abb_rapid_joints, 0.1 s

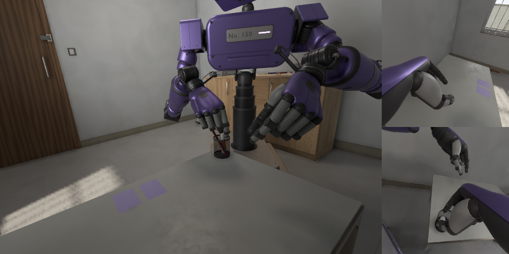R joints 14 21 -15 137 35 -91 21, 548 -165 123, -14 29 -95, 93 37 -2, 20, tips 26 48 218, 27 113 219, 12 76 115, -17 73 103, -38 71 93. L joints 61 25 -57 101 40 -55 74, 838 -65 217, -4 -67 -74, -100 6 0, 29, tips 26 -43 218, 27 -121 220, 11 -76 130, -17 -70 116, -37 -69 104. Torso joints 236. Camera 1422 -171 423, -94 -16 -30, -15 99 -7
T_ROB_R: MoveAbsJ [14.0,20.8,-14.6,136.6,35.3,-90.6,20.6], vmax, fine, tool0;
T_ROB_R: g_MoveTo 20.1;
T_ROB_R: Set_thumb [26.2,48.2,217.6];
T_ROB_R: Set_index [27.2,113.1,219.1];
T_ROB_R: Set_middle [11.7,75.9,115.1];
T_ROB_R: Set_ring [-17.2,72.5,103.2];
T_ROB_R: Set_little [-38.5,71.1,93.5];
T_ROB_L: MoveAbsJ [61.3,24.8,-57.4,101.0,39.9,-55.0,74.1], vmax, fine, tool0;
T_ROB_L: g_MoveTo 29.1;
T_ROB_L: Set_thumb [26.3,-42.9,217.6];
T_ROB_L: Set_index [26.9,-121.0,219.7];
T_ROB_L: Set_middle [11.1,-75.5,129.7];
T_ROB_L: Set_ring [-16.9,-70.4,115.8];
T_ROB_L: Set_little [-37.0,-68.6,104.4];
Set_torso [235.8];

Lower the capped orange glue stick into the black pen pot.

T_ROB_R: g_MoveTo 19.2;
T_ROB_R: Set_thumb [26.0,49.9,217.6];
T_ROB_R: Set_index [26.9,114.8,219.0];
T_ROB_R: Set_middle [10.7,76.4,124.5];
T_ROB_R: Set_ring [-17.3,70.8,111.6];
T_ROB_R: Set_little [-37.7,69.4,99.4];
T_ROB_L: g_MoveTo 29.3;
T_ROB_L: Set_thumb [26.2,-43.1,217.6];
T_ROB_L: Set_index [26.8,-119.8,219.6];
T_ROB_L: Set_middle [11.0,-76.2,129.4];
T_ROB_L: Set_ring [-17.0,-70.5,115.8];
T_ROB_L: Set_little [-36.6,-68.6,104.6];
